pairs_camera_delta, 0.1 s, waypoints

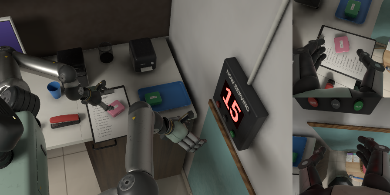R 176 138 1146, 68 24 69, 37 70 -61, 83, tips 0 -51 145, 23 50 146, 0 50 147, -23 50 147. L -193 10 1464, 46 15 88, 51 76 -40, 84, tips 0 52 145, 23 -50 146, 0 -50 147, -23 -50 147. Camera 1328, 0 -59 -81

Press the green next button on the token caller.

done
